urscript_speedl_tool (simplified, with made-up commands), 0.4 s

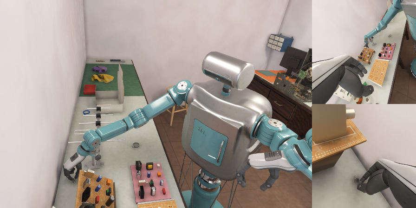R -331 867 780, 0 100 0, -85 0 -53, 0, tips 15 37 125, 16 58 125, 6 44 74. L 330 473 446, 0 100 0, 94 0 -34, 38, tips 15 -20 124, 21 -73 125, 4 -73 125. Base. Camera 886, 4 47 88, 100 -9 0

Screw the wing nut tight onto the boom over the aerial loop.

right: speedl(in_tool([-0.002, -0.001, -0.015, 0.00, 0.00, -0.02]), a=5)
right: rq_move(255)
right: set_thumb([0.000, 0.006, 0.001])
right: set_index([0.001, -0.006, 0.001])
right: set_middle([0.000, 0.000, 0.000])
left: speedl(in_tool([0.000, 0.000, 0.000, 0.00, 0.00, 0.00]), a=5)
left: rq_move(154)
left: set_thumb([0.000, 0.000, 0.000])
left: set_index([0.000, 0.000, 0.000])
left: set_middle([0.000, 0.000, 0.000])
set_base([0.000, 0.000, 0.000])
